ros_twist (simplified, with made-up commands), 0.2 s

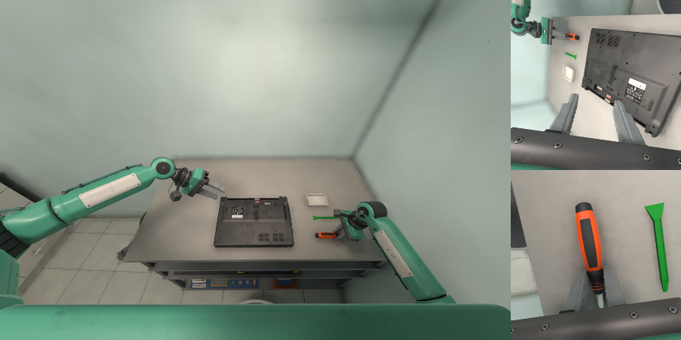R 449 -362 20, 0 25 -97, 100 0 0, 21. L 523 141 232, 0 -76 -65, -1 65 -76, 48. Base. Head 0 46. Camera 135 0 759, 69 0 -72, 0 -100 0

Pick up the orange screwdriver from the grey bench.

right_twist: {linear: {x: -0.001, y: 0.000, z: 0.087}, angular: {x: 0.00, y: 0.00, z: 0.00}}
right_gripper: {position: 0.000}
left_twist: {linear: {x: 0.000, y: 0.000, z: 0.000}, angular: {x: 0.00, y: 0.00, z: 0.00}}
left_gripper: {position: 0.048}
cmd_vel: {linear: {x: 0.000, y: 0.000}, angular: {z: 0.00}}
head: {pan: 0.00, tilt: 0.00}
